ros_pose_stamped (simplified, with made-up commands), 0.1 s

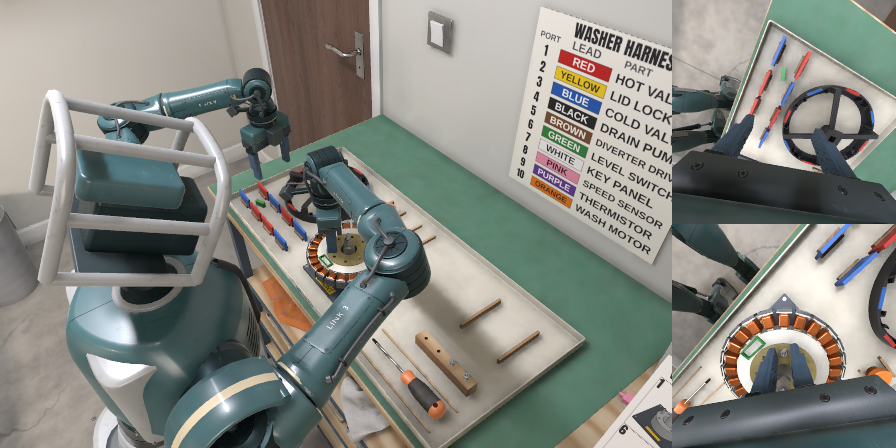R 400 145 98, -1 1 -100, 51 86 1, 18. L 404 409 154, -1 -1 -100, 97 25 -1, 80. Base. Camera 19 -561 878, 36 65 -67, 83 -55 -7
right_pose: {position: {x: 0.4004, y: 0.1449, z: 0.0977}, orientation: {x: -0.267, y: -0.964, z: -0.004, w: 0.006}}
right_gripper: {position: 0.0185}
left_pose: {position: {x: 0.4036, y: 0.4092, z: 0.1537}, orientation: {x: 0.614, y: 0.789, z: -0.005, w: 0.000}}
left_gripper: {position: 0.0800}
base: {forward: 0.0000, left: 0.0000, turn_left: 0.000}

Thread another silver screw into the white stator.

right_pose: {position: {x: 0.4005, y: 0.1450, z: 0.0974}, orientation: {x: -0.003, y: -1.000, z: -0.005, w: 0.004}}
base: {forward: 0.0001, left: -0.0001, turn_left: 0.000}
